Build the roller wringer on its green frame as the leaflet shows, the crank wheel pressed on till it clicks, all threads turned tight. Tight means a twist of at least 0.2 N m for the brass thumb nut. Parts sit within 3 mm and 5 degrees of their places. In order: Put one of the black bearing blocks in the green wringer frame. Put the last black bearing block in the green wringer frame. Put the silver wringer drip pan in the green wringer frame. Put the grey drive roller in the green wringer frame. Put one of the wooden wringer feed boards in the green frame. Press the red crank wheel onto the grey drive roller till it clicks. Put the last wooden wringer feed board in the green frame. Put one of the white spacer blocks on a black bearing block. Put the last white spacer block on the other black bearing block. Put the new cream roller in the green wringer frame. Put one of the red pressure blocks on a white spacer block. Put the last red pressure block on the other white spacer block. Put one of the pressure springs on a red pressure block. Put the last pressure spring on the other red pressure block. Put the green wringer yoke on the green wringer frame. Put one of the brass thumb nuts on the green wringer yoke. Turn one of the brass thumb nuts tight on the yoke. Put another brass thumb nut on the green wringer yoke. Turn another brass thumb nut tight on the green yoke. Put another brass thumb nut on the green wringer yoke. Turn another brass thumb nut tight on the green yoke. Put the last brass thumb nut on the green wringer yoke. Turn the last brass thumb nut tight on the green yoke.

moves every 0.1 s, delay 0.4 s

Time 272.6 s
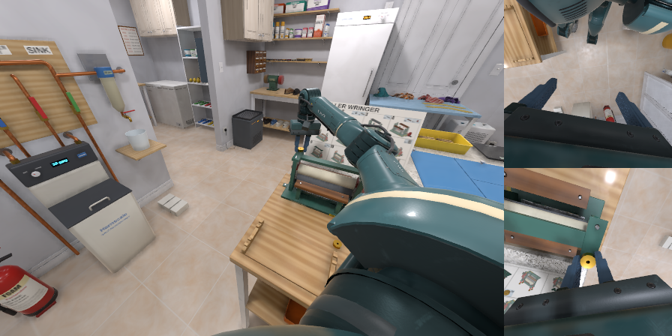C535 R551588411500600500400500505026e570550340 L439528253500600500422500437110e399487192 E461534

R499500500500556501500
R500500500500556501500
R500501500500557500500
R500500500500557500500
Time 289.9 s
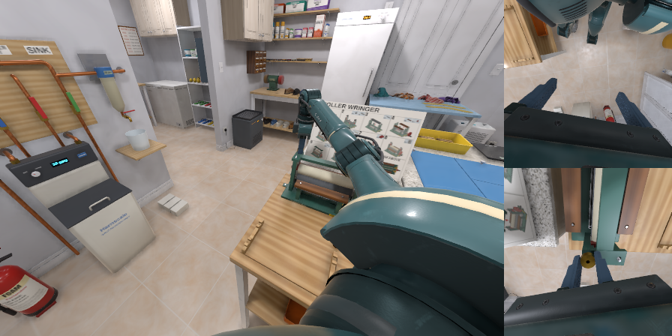C535 R551589411499600500458500409024e565557341 L439528253500600500422500437110e399487192 E461534

hold
hold
R500500500500499500510
hold
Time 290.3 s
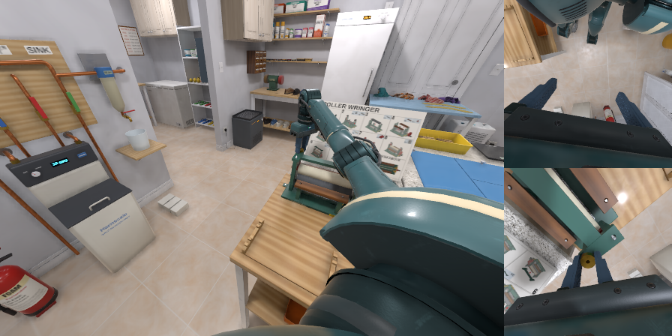C535 R551589411499600500412499453024e564558341 L439528253500600500422500437110e399487192 E461534

hold
hold
R500500500500499500500
R500500500500482500500e499501500
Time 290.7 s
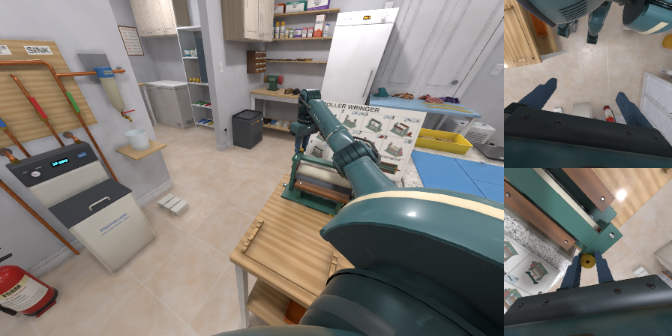C535 R551589411499600500411499454034e564558341 L439528253500600500422500437110e399487192 E461534

R500500500500460500500
R500500500500447500500
R500500500500444500500
R500500500500444500500
R500500500500444500500
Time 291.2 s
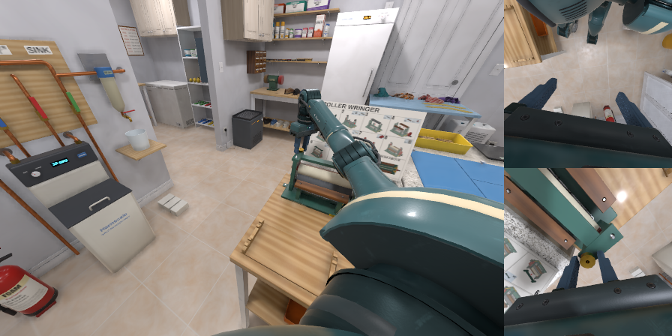C535 R551589411499600500421499439034e564558341 L439528253500600500422500437110e399487192 E461534

R500500500500444500500
R500500500501443500500
R500500500500443500500
R500500500500443500500
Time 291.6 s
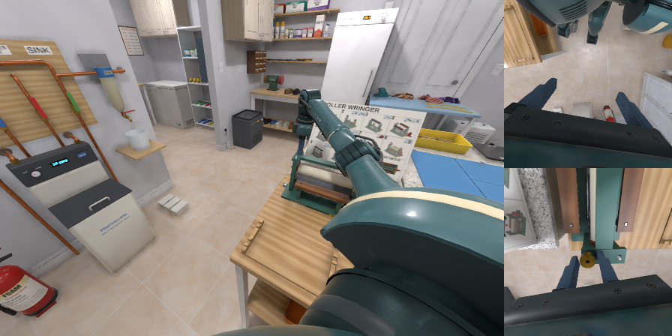C535 R551589411499600500490500400034e566556341 L439528253500600500422500437110e399487192 E461534

R499500500500444500500
R500500500500444500500
R500499500500444500500
R500499500500444500500e500499500
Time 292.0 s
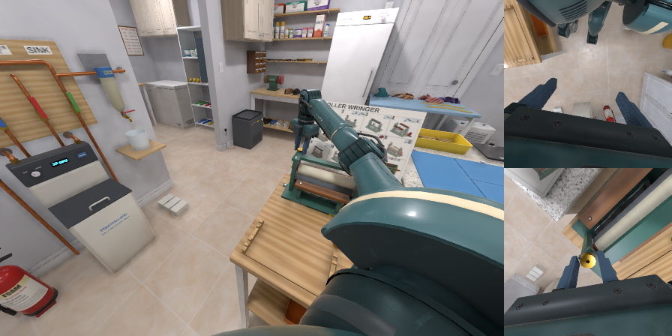C535 R551589411499600500567501425034e567554341 L439528253500600500422500437110e399487192 E461534

R500500500500444500500
R500501500500444500500
R500500500500443500500
R500500500500443500500
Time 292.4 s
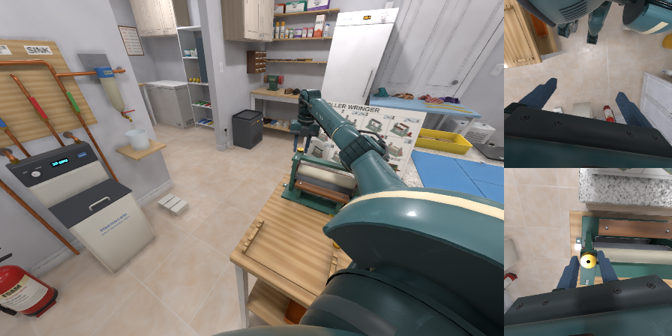C535 R551589411499600500600501498034e568553341 L439528253500600500422500437110e399487192 E461534

R500500500500444500500
R500500500500444500500
R500500500500444500500
R500500500500444500500
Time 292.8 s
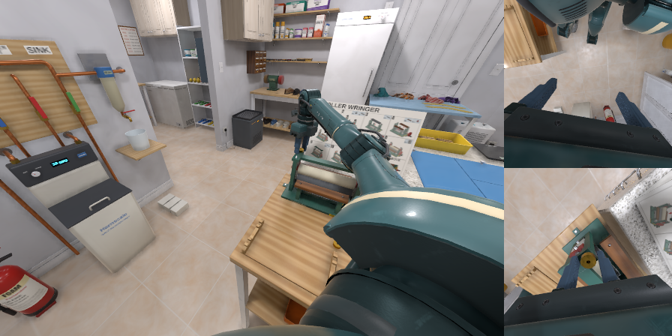C535 R550589411499600499569501572034e568552341 L439528253500600500422500437110e399487192 E461534

R500500500500444500500
R500500500500444500500
R500500500500444500500
R500500500500443500500
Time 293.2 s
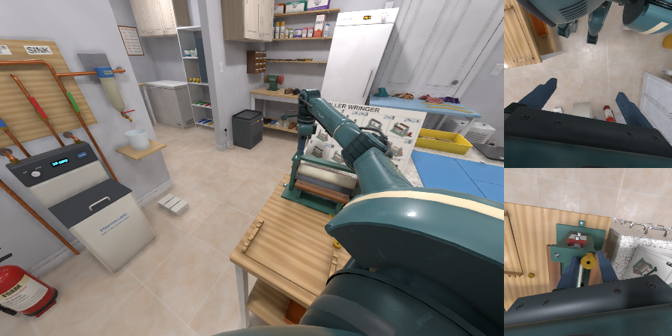C535 R551589411500600500494500600034e569551340 L439528253500600500422500437110e399487192 E461534

R500499500500444500500
R500500500500446500500
R500500500500462500500
R500500500500484499500
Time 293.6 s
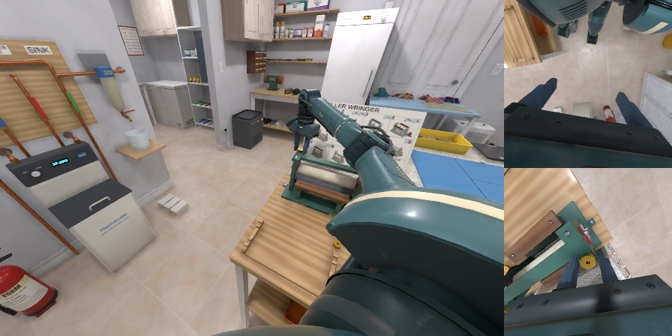C535 R551589411499600500423500564034e570550340 L439528253500600500422500437110e399487192 E461534

hold
R500500500
R500500500500500500483
hold
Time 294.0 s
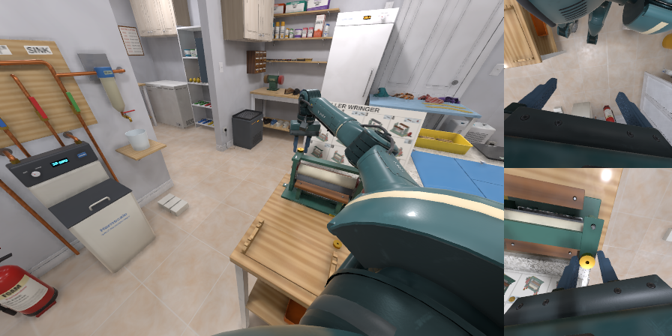C535 R551589411499600500400499505034e570550340 L439528253500600500422500437110e399487192 E461534

R500500500
hold
R499500500500502501500
R499500500500517501500
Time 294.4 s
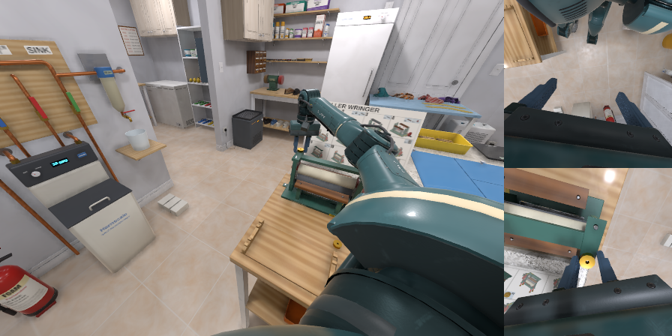C535 R551589411500600500400500504026e570549340 L439528253500600500422500437110e399487192 E461534

R499500500500536501500
R499500500500548500500e496505501
R499500500500550500500
R499500500500550501500
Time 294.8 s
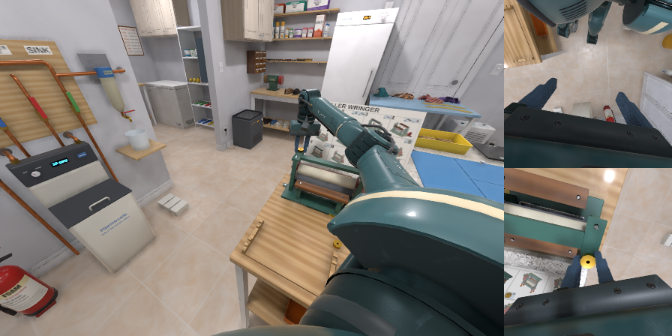C535 R551589411500600500401500513026e570550340 L439528253500600500422500437110e399487192 E461534

R499500500500550501500
R499500500500551500500
R499500500500551500500
R499500500500551500500
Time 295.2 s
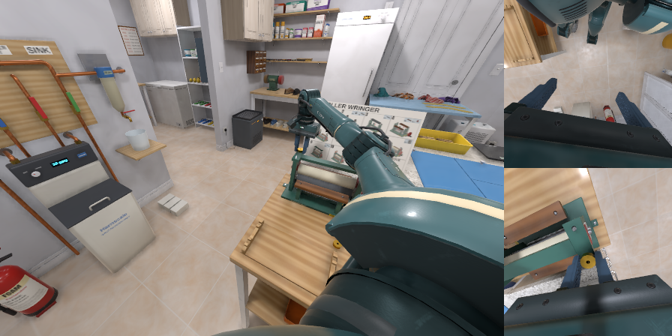C535 R551589411500600500434500575026e569551340 L439528253500600500422500437110e399487192 E461534

R500500500500550500500
R500500500500551501500
R499500499500551500500
R499500499500551500500
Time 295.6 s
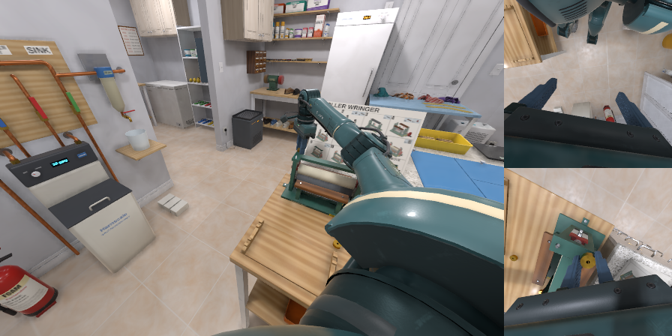C535 R551589411500600499501501600026e568552341 L439528253500600500422500437110e399487192 E461534

R499500499500550500500
R499500499500550500500
R499500499500550500500
R499500499500543500500
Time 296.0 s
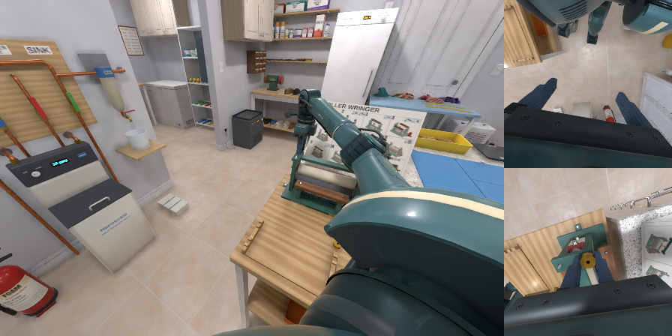C535 R551589411499600499569501573026e568552340 L439528253500600500422500437110e399487192 E461534

R499500499500535500500
R499500499500531500500
R499500499500530500500
R499500499500529500500
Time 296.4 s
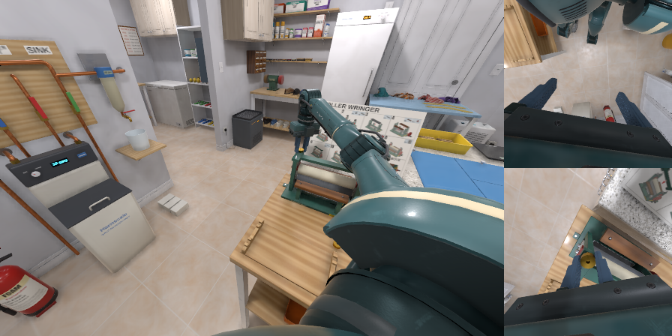C535 R551589411499600500599501511026e568553340 L439528253500600500422500437110e399487192 E461534

R499500499500529500500
R499500499500529500500
R499500500500529500500e496505501
R500500501500523501490
